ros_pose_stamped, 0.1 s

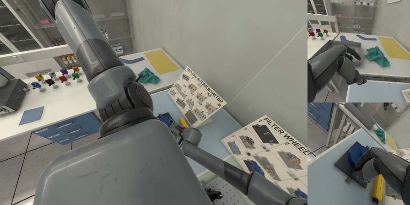R 305 252 57, -1 0 -100, -9 100 0, 12, tips 17 32 123, 25 60 124, 6 62 124, -13 40 64. L 217 647 225, 61 22 -76, 34 -94 -1, 37, tips 17 -9 124, 27 -83 125, 6 -44 75, -13 -40 66. Base. Head 66 53. Camera 81 69 759, 25 55 -79, 91 -41 0
right_pose: {position: {x: 0.3048, y: 0.2517, z: 0.0571}, orientation: {x: 0.045, y: -0.999, z: 0.001, w: 0.004}}
right_gripper: {position: 0.0123}
right_thumb: {thumb_x: 0.0169, thumb_y: 0.0324, thumb_z: 0.1232}
right_index: {index_x: 0.0247, index_y: 0.0605, index_z: 0.1240}
right_middle: {middle_x: 0.0056, middle_y: 0.0620, middle_z: 0.1237}
right_ring: {ring_x: -0.0132, ring_y: 0.0405, ring_z: 0.0641}
left_pose: {position: {x: 0.2171, y: 0.6465, z: 0.2246}, orientation: {x: -0.925, y: -0.159, z: -0.338, w: 0.062}}
left_gripper: {position: 0.0374}
left_thumb: {thumb_x: 0.0171, thumb_y: -0.0094, thumb_z: 0.1235}
left_index: {index_x: 0.0268, index_y: -0.0827, index_z: 0.1248}
left_middle: {middle_x: 0.0056, middle_y: -0.0440, middle_z: 0.0749}
left_ring: {ring_x: -0.0131, ring_y: -0.0402, ring_z: 0.0663}
base: {forward: 0.0000, left: 0.0000, turn_left: 0.000}
head: {pan: 1.150, tilt: 0.918}

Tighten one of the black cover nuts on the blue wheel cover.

right_pose: {position: {x: 0.3050, y: 0.2528, z: 0.0577}, orientation: {x: -0.085, y: -0.996, z: 0.000, w: 0.005}}
right_gripper: {position: 0.0000}
right_thumb: {thumb_x: 0.0189, thumb_y: 0.0535, thumb_z: 0.1158}
right_index: {index_x: 0.0238, index_y: 0.0525, index_z: 0.1210}
right_middle: {middle_x: 0.0056, middle_y: 0.0527, middle_z: 0.1199}
right_ring: {ring_x: -0.0132, ring_y: 0.0405, ring_z: 0.0618}
left_pose: {position: {x: 0.2171, y: 0.6463, z: 0.2247}, orientation: {x: -0.925, y: -0.159, z: -0.338, w: 0.063}}
left_gripper: {position: 0.0376}
left_thumb: {thumb_x: 0.0170, thumb_y: -0.0096, thumb_z: 0.1235}
left_index: {index_x: 0.0272, index_y: -0.0833, index_z: 0.1248}
left_middle: {middle_x: 0.0056, middle_y: -0.0440, middle_z: 0.0750}
left_ring: {ring_x: -0.0134, ring_y: -0.0408, ring_z: 0.0658}
